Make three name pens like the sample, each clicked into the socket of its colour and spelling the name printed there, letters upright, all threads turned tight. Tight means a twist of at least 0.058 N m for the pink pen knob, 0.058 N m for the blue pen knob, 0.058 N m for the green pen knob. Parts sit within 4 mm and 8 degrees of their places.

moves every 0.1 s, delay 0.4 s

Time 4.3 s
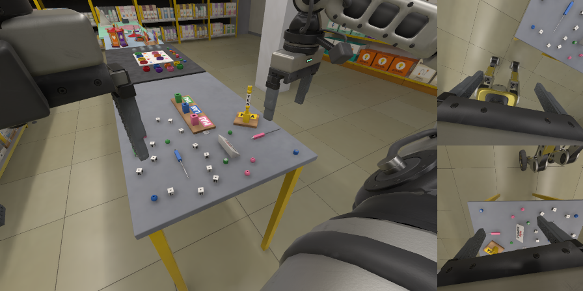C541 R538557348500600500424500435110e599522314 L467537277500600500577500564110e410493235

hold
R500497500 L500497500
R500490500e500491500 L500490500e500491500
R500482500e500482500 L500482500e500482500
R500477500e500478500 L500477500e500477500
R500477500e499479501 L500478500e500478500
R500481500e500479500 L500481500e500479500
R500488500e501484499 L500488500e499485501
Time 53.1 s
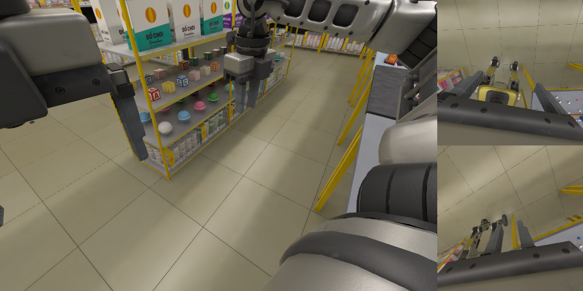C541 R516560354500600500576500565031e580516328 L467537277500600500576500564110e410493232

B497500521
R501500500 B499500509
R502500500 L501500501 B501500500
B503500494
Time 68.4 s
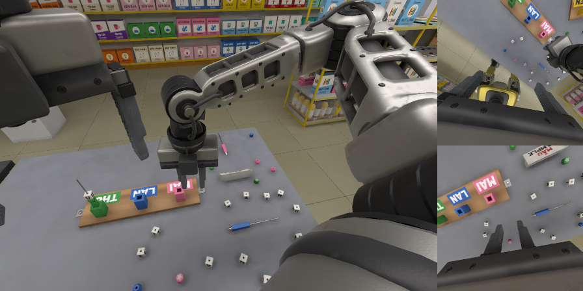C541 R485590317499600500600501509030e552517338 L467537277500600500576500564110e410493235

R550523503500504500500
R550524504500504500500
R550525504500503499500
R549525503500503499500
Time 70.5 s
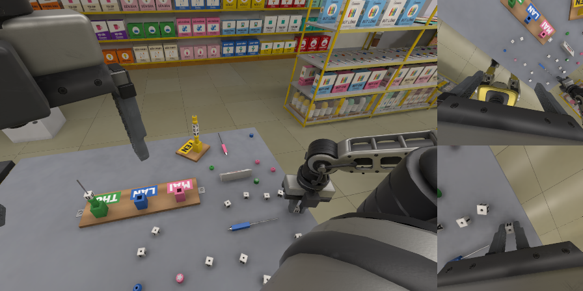C541 R556626323500600500600500494019e612537293 L467537277500600500576500564110e410493235

R475478499500498500500
R461478499500497500500
R452481500500497500500
R449484499499497500500
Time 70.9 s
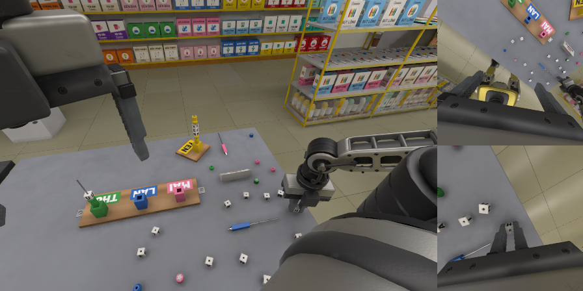C541 R555624323500600500600500493015e612537293 L467537277500600500576500564110e410493235

R448485498500497500500
R448485498500497500500
R449485499500496501500
R449486499500496501500e450488539 Le500501500
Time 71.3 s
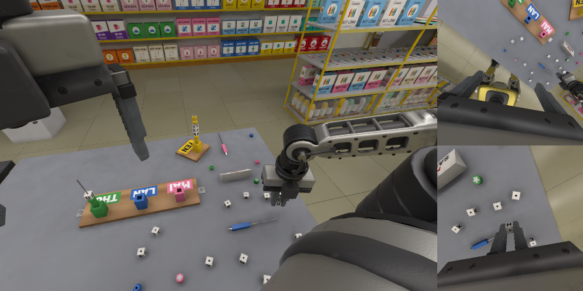C541 R538615323500600500600500497015e606537305 L467537277500600500576500564110e410493235

R449486498500497500500
R448485499500497500500
R448485498499497501500
R448486498499497501500
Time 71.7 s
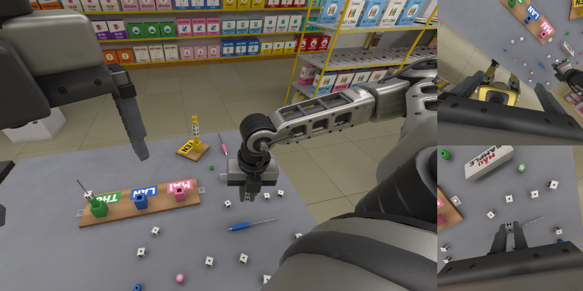C541 R516609322500600500600500503015e588534325 L467537277499600500576500564110e410493235

R449486499500496501500
R449486499501496500500
R449485499500497500500e450491503
R448485498500497501500e451491499
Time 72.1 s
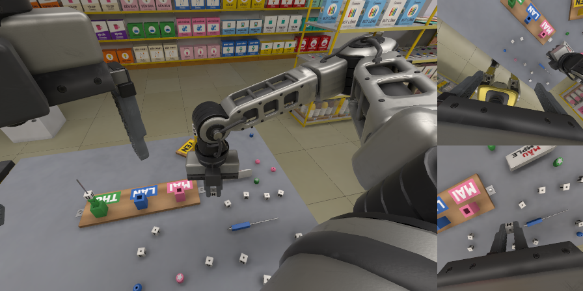C541 R494602321500600500600500507015e564529337 L467537277500600500576500564110e410493235

R448485499500496501500e452491495
R449486499500496500500
R449485499501497500500
R449486499501497501500
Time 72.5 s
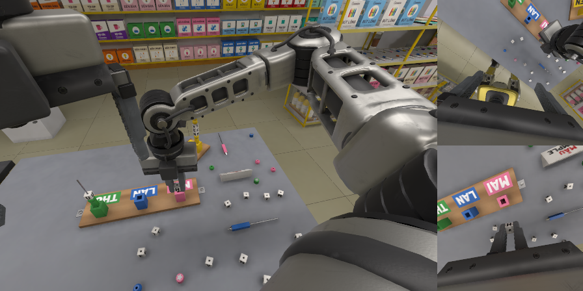C541 R472597320500600500599500512015e541526340 L467538277499600500576500564110e410494235

R449486499500497501500
R449486499500497501500
R449486499500497501500
R450487499500497500500
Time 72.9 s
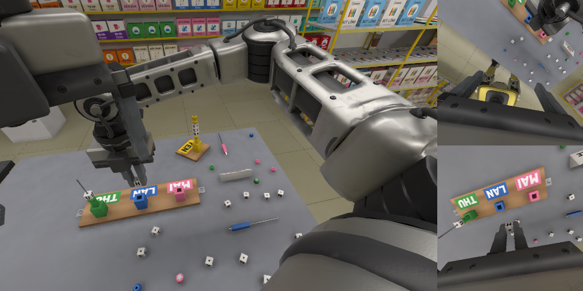C541 R452591319501600500599499516015e521523337 L467537277500600500576500564110e410493235

R460493499501497500500
R474502500
R487506501
R495505501500500501500
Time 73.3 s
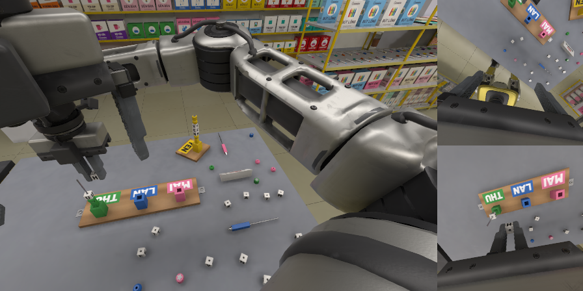C541 R430585318500600500598500521015e501523327 L467537277500600500576500564110e410493235

R499502501
hold
hold
R501503500
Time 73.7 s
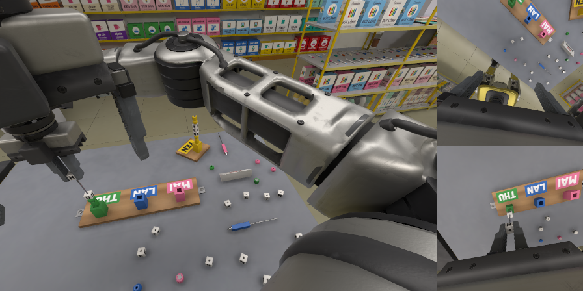C541 R418584317500600500597500524015e490525318 L467537277500600500576500564110e410493235

R501508500
R500513500
R500517501
R500522500
R500526500
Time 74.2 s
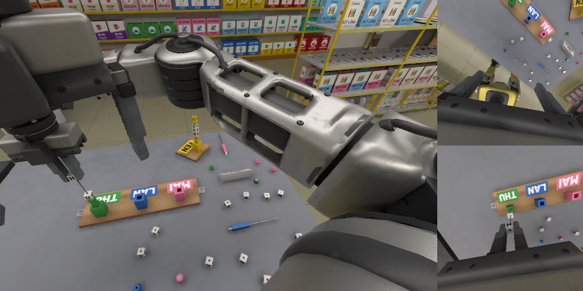C541 R418585317500600500597500524015e490525318 L467537277500600500577500564110e410493235

R500523500
R500517500
R500508500
hold
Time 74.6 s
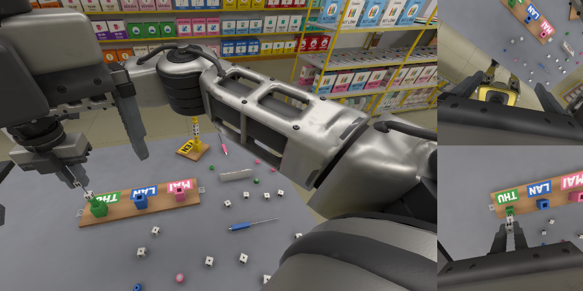C541 R418592317500600500597500524015e489529319 L467537277500600500576500564110e410493235

R500500500
hold
R500500500500500500515
hold
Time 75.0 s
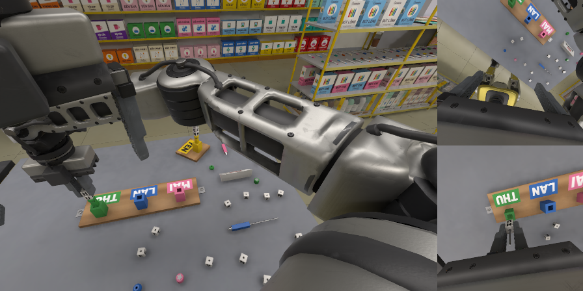C541 R418600317500600500597500524015e489533318 L467537277500600500576500564110e410493235

hold
hold
R500498498
R502492490
R506484483500501500500
